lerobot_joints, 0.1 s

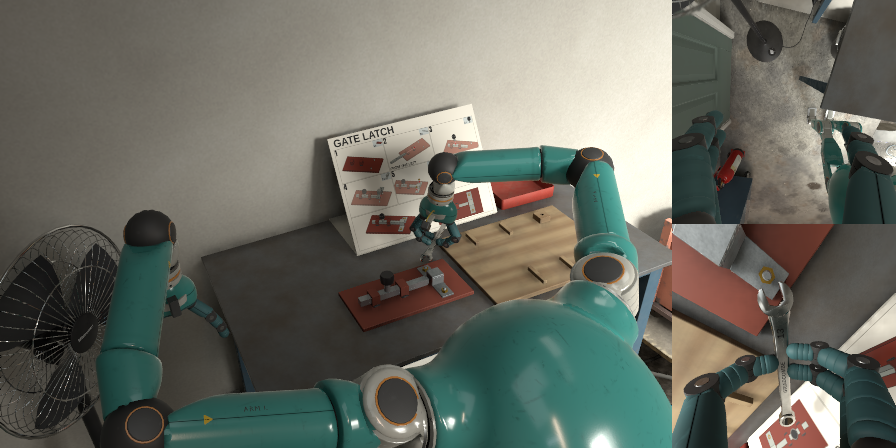R joints 114 75 -81 101 91 -81 21, 569 -251 41, 18 -4 -98, 85 52 13, 7, tips 0 -14 130, 12 11 131, -12 10 131. L joints 151 109 -99 106 -68 109 -60, 400 423 206, 0 0 -100, 0 -100 0, 126, tips 0 75 145, 12 -74 147, -12 -74 147. Torso joints 385. Base. Camera -406 544 942, 73 -40 -55, -51 -86 -7
{"right_j1.pos": 113.5, "right_j2.pos": 74.5, "right_j3.pos": -80.6, "right_j4.pos": 100.6, "right_j5.pos": 90.7, "right_j6.pos": -81.3, "right_j7.pos": 21.3, "right_grip.pos": 6, "right_thumb_x.pos": 0.0, "right_thumb_y.pos": -13.9, "right_thumb_z.pos": 129.6, "right_index_x.pos": 11.5, "right_index_y.pos": 10.6, "right_index_z.pos": 131.2, "right_middle_x.pos": -11.5, "right_middle_y.pos": 10.5, "right_middle_z.pos": 131.1, "left_j1.pos": 150.7, "left_j2.pos": 108.6, "left_j3.pos": -98.6, "left_j4.pos": 106.0, "left_j5.pos": -67.9, "left_j6.pos": 109.1, "left_j7.pos": -60.5, "left_grip.pos": 100, "left_thumb_x.pos": 0.0, "left_thumb_y.pos": 75.1, "left_thumb_z.pos": 145.4, "left_index_x.pos": 11.5, "left_index_y.pos": -74.0, "left_index_z.pos": 146.6, "left_middle_x.pos": -11.5, "left_middle_y.pos": -74.0, "left_middle_z.pos": 146.6, "t1.pos": 385.3, "forward.pos": 0.0, "left.pos": 0.0, "turn_left.pos": 0.0}

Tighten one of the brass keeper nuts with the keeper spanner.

{"right_j1.pos": 112.7, "right_j2.pos": 74.5, "right_j3.pos": -80.7, "right_j4.pos": 100.7, "right_j5.pos": 90.0, "right_j6.pos": -80.5, "right_j7.pos": 21.2, "right_grip.pos": 0, "right_thumb_x.pos": 0.0, "right_thumb_y.pos": -4.5, "right_thumb_z.pos": 124.0, "right_index_x.pos": 11.5, "right_index_y.pos": 2.2, "right_index_z.pos": 126.5, "right_middle_x.pos": -11.5, "right_middle_y.pos": 2.1, "right_middle_z.pos": 126.4, "left_j1.pos": 150.8, "left_j2.pos": 108.6, "left_j3.pos": -98.6, "left_j4.pos": 105.9, "left_j5.pos": -67.9, "left_j6.pos": 109.1, "left_j7.pos": -60.5, "left_grip.pos": 100, "left_thumb_x.pos": 0.0, "left_thumb_y.pos": 75.1, "left_thumb_z.pos": 145.4, "left_index_x.pos": 11.5, "left_index_y.pos": -74.0, "left_index_z.pos": 146.6, "left_middle_x.pos": -11.5, "left_middle_y.pos": -74.0, "left_middle_z.pos": 146.6, "t1.pos": 385.3, "forward.pos": 0.0, "left.pos": 0.0, "turn_left.pos": 0.0}
